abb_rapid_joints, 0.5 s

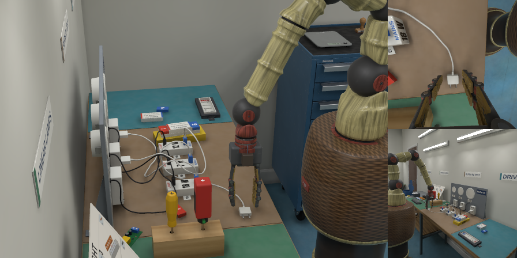R joints -10 -9 69 92 17 26 -89, 444 114 42, 2 14 -99, -100 10 -1, 55. Torso joints 237. Base. Camera 832 1417 982, -16 -87 -46, -98 18 0
MoveAbsJ [-10.4,-8.8,69.2,91.5,17.3,26.4,-89.4], vmax, fine, tool0;
g_MoveTo 54.9;
Set_torso [237.2];
Set_base [0.0,0.0,0.0];

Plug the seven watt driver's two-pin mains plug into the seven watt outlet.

MoveAbsJ [-10.8,-7.8,69.7,90.7,18.7,26.1,-89.2], vmax, fine, tool0;
g_MoveTo 42.6;
